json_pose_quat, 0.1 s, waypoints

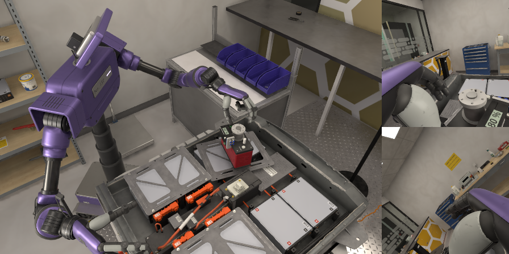R 642 -835 455, 85 53 -5, 53 -84 7, 168, tips 26 -19 216, 37 182 218, 7 183 219, -22 184 213, -49 181 180. L 983 -11 298, 27 -49 -83, -94 7 -34, 93, tips 26 -22 218, 41 -142 219, 11 -142 219, -17 -71 116, -38 -69 104. Camera 979 -1304 1451, -17 71 -68, 98 19 -4
{"right": {"position": [0.642, -0.835, 0.455], "rotation": [0.167, -0.688, -0.226, -0.669], "gripper": 0.168, "thumb": [0.026, -0.019, 0.216], "index": [0.037, 0.182, 0.218], "middle": [0.007, 0.183, 0.219], "ring": [-0.022, 0.184, 0.213], "little": [-0.049, 0.181, 0.180]}, "left": {"position": [0.983, -0.011, 0.298], "rotation": [0.058, 0.620, -0.729, 0.284], "gripper": 0.093, "thumb": [0.026, -0.022, 0.218], "index": [0.041, -0.142, 0.219], "middle": [0.011, -0.142, 0.219], "ring": [-0.017, -0.071, 0.116], "little": [-0.038, -0.069, 0.104]}}

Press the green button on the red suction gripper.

{"right": {"position": [0.643, -0.835, 0.455], "thumb": [0.026, -0.018, 0.216]}, "left": {"position": [0.983, -0.011, 0.285], "rotation": [0.059, 0.623, -0.726, 0.284], "little": [-0.037, -0.069, 0.104]}}
